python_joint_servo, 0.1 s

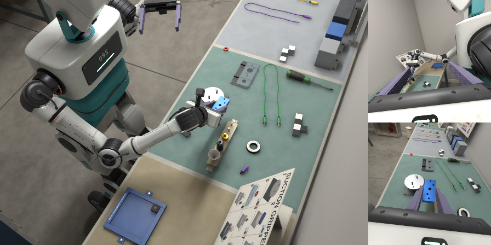R joints 52 0 -34 78 -113 82 -41, 528 132 117, 3 78 -62, 100 -4 0, 39. L joints -30 24 78 142 -35 89 -44, 214 247 288, 47 -88 -7, -88 -46 -7, 128. Torso joints 356. Base. Camera 906 -639 1243, -33 47 -82, 86 50 -6
right.servo_j([0.902, 0.001, -0.587, 1.354, -1.976, 1.436, -0.717])
right.gripper.move(0.039)
left.servo_j([-0.530, 0.424, 1.365, 2.475, -0.616, 1.548, -0.763])
left.gripper.move(0.128)
torso.move(0.356)
base.move(0.000, 0.000, 0.000)

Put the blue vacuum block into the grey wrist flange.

right.servo_j([0.942, -0.071, -0.625, 1.246, -1.961, 1.405, -0.780])
right.gripper.move(0.000)
left.servo_j([-0.530, 0.424, 1.366, 2.475, -0.615, 1.548, -0.763])
